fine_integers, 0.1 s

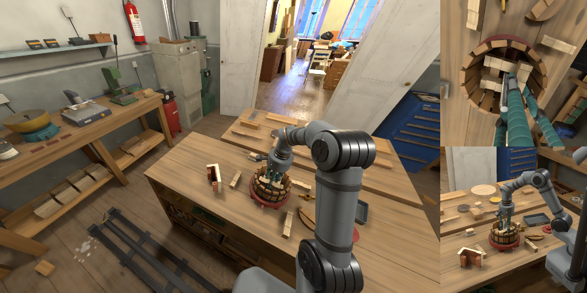R 532 198 127, 1 1 -100, -50 -87 -1, 38. Base. Camera 15 210 760, 66 36 -66, 48 -88 0
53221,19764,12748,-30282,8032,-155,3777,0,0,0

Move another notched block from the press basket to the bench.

53134,19716,17248,-30285,8023,-149,2867,2,-2,0
